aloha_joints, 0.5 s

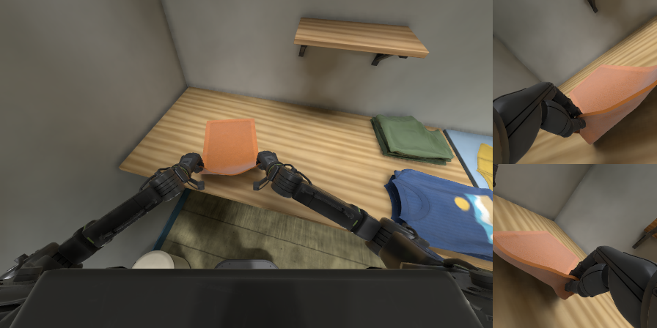R joints 24 34 -56 118 -6 -60 59, 492 -50 112, 35 17 -92, 90 20 38, 0, tips 13 33 105, 18 43 106, 4 40 105, -10 38 103, -23 40 91. L joints 10 48 -38 125 1 -56 58, 481 177 112, 33 -11 -94, -94 6 -34, 0, tips 14 -30 104, 18 -41 105, 2 -38 105, -10 -38 102, -23 -40 92. Torso joints 783. Base. Head 0 55. Camera 125 1 642, 57 0 -82, 0 -100 0
[0.166, 0.833, -0.660, 2.182, 0.014, -0.977, 1.013, 0.00, 0.014, -0.030, 0.104, 0.018, -0.041, 0.105, 0.002, -0.038, 0.105, -0.010, -0.038, 0.102, -0.023, -0.040, 0.092, 0.417, 0.589, -0.978, 2.066, -0.102, -1.046, 1.037, 0.00, 0.013, 0.033, 0.105, 0.018, 0.043, 0.106, 0.004, 0.040, 0.105, -0.010, 0.038, 0.103, -0.023, 0.040, 0.091, 0.783, 0.000, 0.000, 0.000, 0.001, 0.962]

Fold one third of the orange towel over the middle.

[0.172, 0.830, -0.662, 2.171, 0.020, -0.973, 1.010, 0.00, 0.017, -0.059, 0.090, 0.016, -0.025, 0.097, 0.004, -0.030, 0.100, -0.010, -0.039, 0.102, -0.024, -0.040, 0.092, 0.422, 0.586, -0.977, 2.052, -0.095, -1.038, 1.034, 0.00, 0.016, 0.065, 0.088, 0.015, 0.023, 0.097, 0.004, 0.032, 0.101, -0.010, 0.038, 0.103, -0.023, 0.040, 0.091, 0.783, 0.039, 0.003, 0.000, 0.002, 0.962]
